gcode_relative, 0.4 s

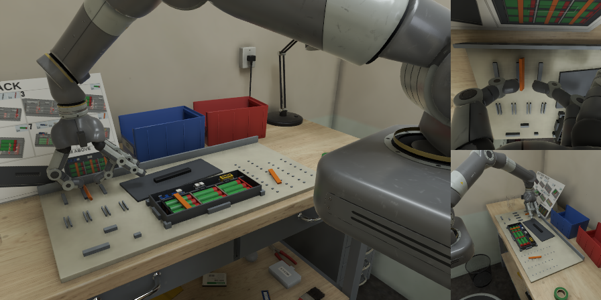R 684 310 42, -1 -4 -100, -15 -99 4, 21, tips 0 -23 158, 30 125 157, 0 21 160, -30 122 159. Base. Camera -79 515 436, 71 -59 -39, -64 -77 1

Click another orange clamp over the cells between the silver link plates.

G91 G1 X4.3 Y4.5 Z-1.0 A0.0 B0.0 C0.0 S21.4
